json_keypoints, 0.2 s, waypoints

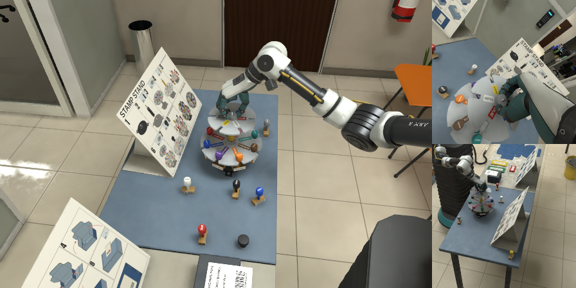R 560 -435 225, 3 0 -100, 90 43 3, 21, tips 17 29 124, 24 66 125, 5 65 125, -10 43 56, -22 42 51. Base. Camera 303 319 888, 27 -65 -71, -93 -37 -1
{"arm": {"points": [556.5, -434.5, 344.9, 541.3, -443.3, 224.5, 578.4, -425.7, 225.5], "thumb": [16.5, 29.4, 123.5], "index": [24.3, 66.1, 124.9], "middle": [5.3, 65.0, 124.9], "ring": [-10.4, 42.9, 55.8], "little": [-21.9, 41.7, 51.2]}, "base": [0.0, 0.0, 0.000]}

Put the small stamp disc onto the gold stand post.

{"arm": {"points": [555.9, -434.7, 342.9, 538.6, -444.4, 222.4, 579.5, -424.7, 223.5], "thumb": [16.5, 26.5, 123.5], "index": [25.4, 69.1, 124.9], "middle": [5.2, 68.0, 124.9], "ring": [-10.6, 43.3, 55.5], "little": [-21.1, 40.8, 51.9]}, "base": [0.0, 0.1, -0.001]}
